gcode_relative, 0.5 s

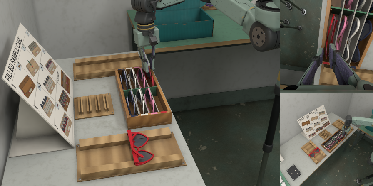R 656 -29 77, -5 4 -100, 92 39 -3, 15. Base. Camera 583 1171 693, 8 -85 -52, -100 -7 -3

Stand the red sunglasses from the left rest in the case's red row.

G91 G1 X-3.1 Y24.6 Z28.7 A0.9 B-3.4 C-0.5 S22.0
